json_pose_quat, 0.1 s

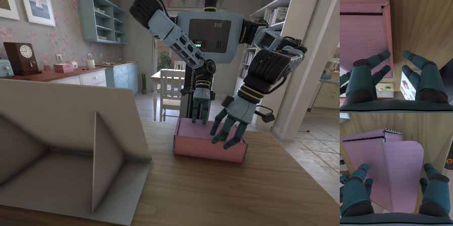R 392 -37 63, 45 -6 -89, -88 11 -46, 112, tips 19 -64 131, 19 65 131, -19 64 131, -19 -64 131. L 561 5 92, -4 -34 -94, 100 -8 -1, 25, tips 19 21 131, 19 -20 129, -19 -21 131, -19 21 131. Base. Camera 958 -128 323, -92 -4 -38, -7 100 5
{"right": {"position": [0.392, -0.037, 0.063], "rotation": [0.154, -0.644, 0.729, -0.177], "gripper": 0.112, "thumb": [0.019, -0.064, 0.131], "index": [0.019, 0.065, 0.131], "middle": [-0.019, 0.064, 0.131], "ring": [-0.019, -0.064, 0.131]}, "left": {"position": [0.561, 0.005, 0.092], "rotation": [0.114, 0.722, 0.670, -0.131], "gripper": 0.025, "thumb": [0.019, 0.021, 0.131], "index": [0.019, -0.020, 0.129], "middle": [-0.019, -0.021, 0.131], "ring": [-0.019, 0.021, 0.131]}, "base": [0.000, 0.000, 0.000]}

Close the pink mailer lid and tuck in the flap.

{"right": {"position": [0.390, -0.037, 0.074], "rotation": [0.096, -0.671, 0.727, -0.107], "gripper": 0.111, "index": [0.019, 0.064, 0.131], "middle": [-0.019, 0.063, 0.131]}, "left": {"position": [0.563, 0.006, 0.083], "rotation": [0.117, 0.723, 0.669, -0.130], "gripper": 0.026, "index": [0.019, -0.021, 0.131]}}
